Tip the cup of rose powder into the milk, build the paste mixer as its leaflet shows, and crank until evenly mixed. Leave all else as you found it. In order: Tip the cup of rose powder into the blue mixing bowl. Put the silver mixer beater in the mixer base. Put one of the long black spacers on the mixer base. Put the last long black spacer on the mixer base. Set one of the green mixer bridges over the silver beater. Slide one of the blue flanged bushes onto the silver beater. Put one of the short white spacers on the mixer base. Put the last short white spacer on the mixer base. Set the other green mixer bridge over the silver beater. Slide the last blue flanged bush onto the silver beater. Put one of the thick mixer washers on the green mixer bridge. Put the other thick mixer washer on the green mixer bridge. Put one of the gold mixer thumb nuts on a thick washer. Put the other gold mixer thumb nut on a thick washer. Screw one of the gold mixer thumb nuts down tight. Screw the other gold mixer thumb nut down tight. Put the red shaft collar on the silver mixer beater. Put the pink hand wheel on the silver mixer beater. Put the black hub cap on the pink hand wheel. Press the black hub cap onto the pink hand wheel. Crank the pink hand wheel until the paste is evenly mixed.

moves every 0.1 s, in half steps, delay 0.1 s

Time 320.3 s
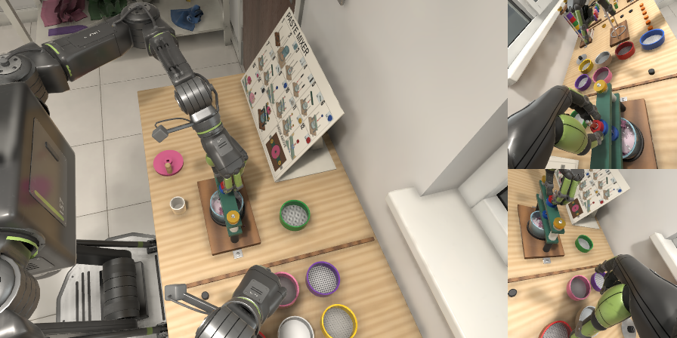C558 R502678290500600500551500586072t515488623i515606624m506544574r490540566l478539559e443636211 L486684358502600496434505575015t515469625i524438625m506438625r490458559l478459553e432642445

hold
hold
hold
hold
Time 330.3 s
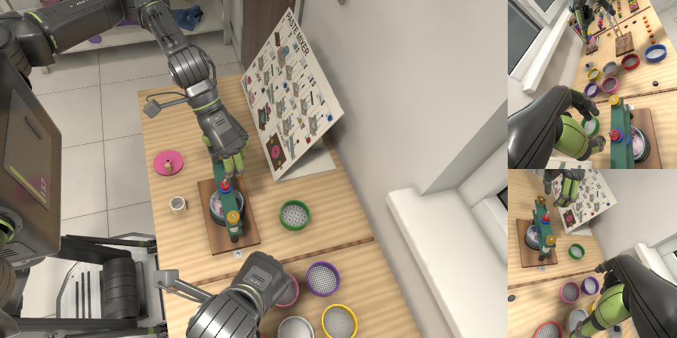C558 R502659290500600500551500586072t515488623i515606624m506544574r490540566l478539559e443617211 L486665358502600496435505575033t515477624i524429625m506429625r490460566l478461560e432623445

hold
hold
hold
hold
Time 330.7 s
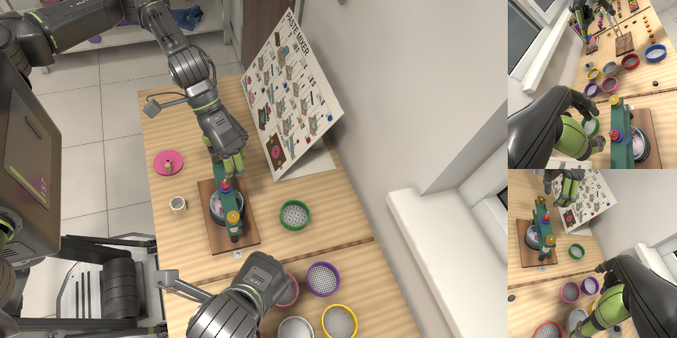C558 R502659290500600500551500586072t515488623i515606624m506544574r490540566l478539559e443617211 L486665358502600496435505575033t515477624i524429625m506429625r490460566l478461560e432623445

Lt500502501i499497501m500501500
Lt500510502i498488502m499510494
Lt500522502i496476502m499522477
Lt500529499i493472498m500525460
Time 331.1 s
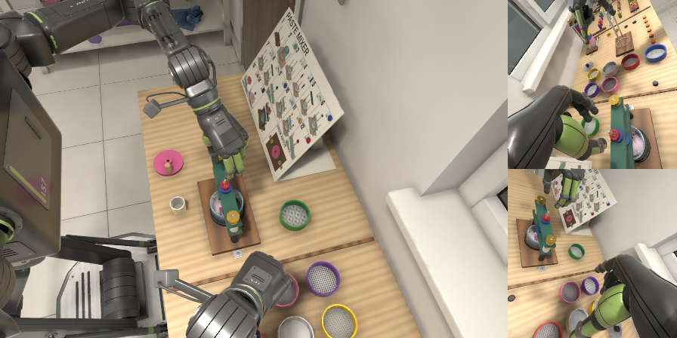C558 R502659290500600500551500586072t515488623i515606624m506544574r490540566l478539559e443617211 L486665358502600496435505575040t515483626i523421627m506436621r490460566l478461560e432623445

Lt500524497i494479496m499514460
Lm501505479
Li498495498m501502492
Li499498499m501500496
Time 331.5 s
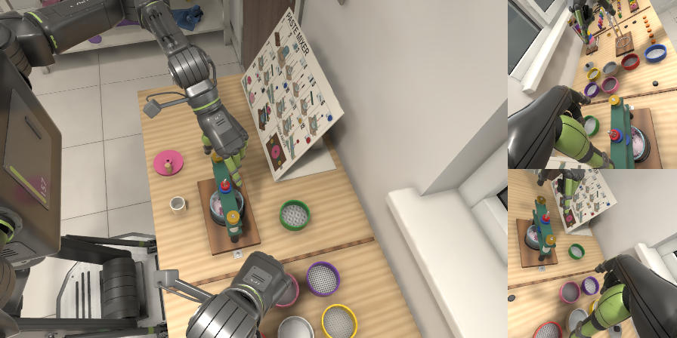C558 R502659290500600500551500586072t515488623i515606624m506544574r490540566l478539559e443617211 L486665358502600496435505575070t515511623i516395624m506457578r490460566l478461560e432623445

hold
hold
Lm500500499
hold
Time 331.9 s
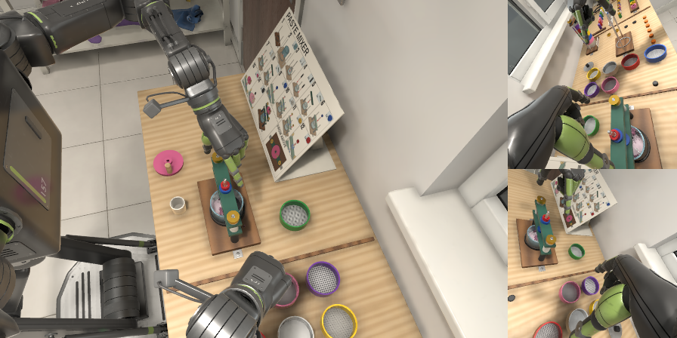C558 R502659290500600500551500586072t515488623i515606624m506544574r490540566l478539559e443617211 L486665358502600496435505575072t515512623i516394624m506456575r490460566l478461560e432623445

Ri502500500m500500504
Ri504500500m499504522
Ri507500500m499528543
Ri507500501m500552543
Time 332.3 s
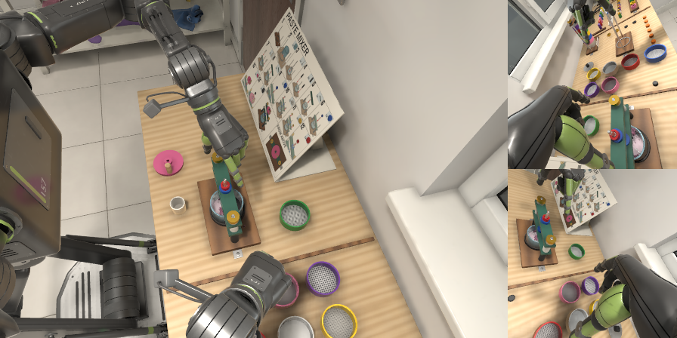C558 R502659290500600500551500586075t516488623i519605624m505549601r490540566l478539559e443617211 L486665358502600496435505575072t515512623i516394624m506456574r490460566l478461560e432623445

Rm501554525
Ri502500500m501535506
Rm501516500
hold
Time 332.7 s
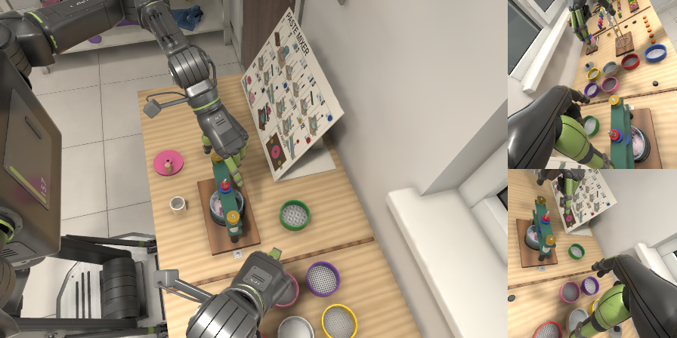C558 R502659290500600500551500586096t515488623i524605624m506604625r490540566l478539559e443617211 L486665358502600496435505575072t515512623i516394624m506456574r490460566l478461560e432623445

Rm500502500
hold
R495502503t500509502i500486502m500490500 L493498504t500486501i499516501
R488514505500502500500t500512502i500483502m500488500 L484498512498498499500t500484500i499518498
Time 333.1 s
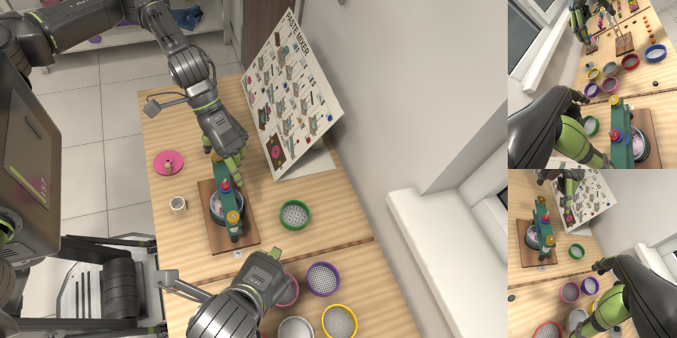C558 R502659290500600500551500586096t515488623i524605624m506606626r490540566l478539559e443617211 L486665358502600496435505575070t515511623i515395624m506456574r490460566l478461560e432623445

R479532509t500513501i500486501m500489500 L470498527498494499500t500486497i500515494
R468554512502502501500t500510500i500490500m500489500 L449498544500488500500t500491492i501513483
R459570516502504499500t500509500i500490500m500488500 L433498557500484500500t501489484i501511486
R452582518501504498500t500510500i500490500m500488500 L427498565500482500500t501490486i501510491
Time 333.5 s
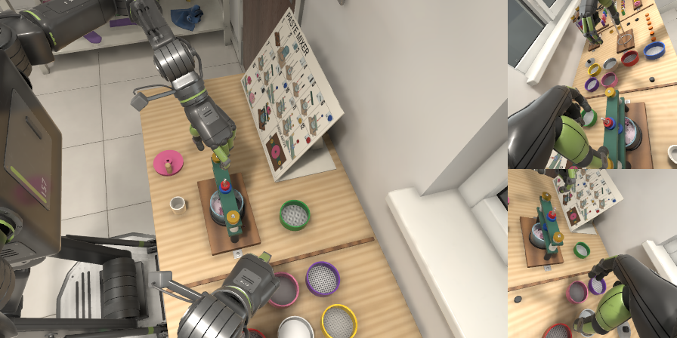C558 R497669292500600501552500585069t515504625i524585626m506590626r490540566l478539559e441618210 L478665365503600495430506571038t515492619i516421612m506456574r490460566l478461560e425623451

R450588518501504498500t500510500i500489500m500488500 L429502572500482500500t501489491i501503498
R452590518502504499500t500509500i500487500m500488500 L440508577500480500500t500496497i501504500
R452590518502504499500t500509500i500493500m500488500 L454518581502480501500t500495499
R452590518501504498500t500510499i500495499m500494499 L466534580502480501500t500500499i500502499
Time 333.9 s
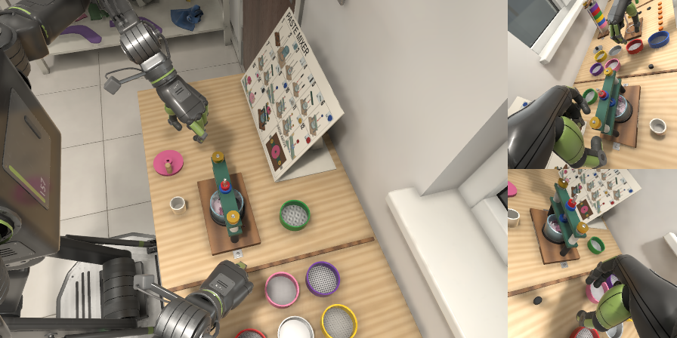C558 R485691296501600501555498583039t515517625i524569626m506572626r490540566l478539559e440623210 L463668384505600496419506558023t516480607i517428608m506456574r490460566l478461560e399623464

R452586518501504498500t500503499i500497499m500499499 L474552574500480500500t500499500i500501500
R454578517502504499500t500505499i499495499m500496499r500500499 L477568562501482498500t500501500i500502500
R461566514502504499500t500503500i500499500m500498500r500500501 L473580547501482498500t500498499i500504499m500500497r500500498l501499498
R475546508i500501500r500500501 L469586531500482500500t500498500i500499500m499500500r500500501l501500500
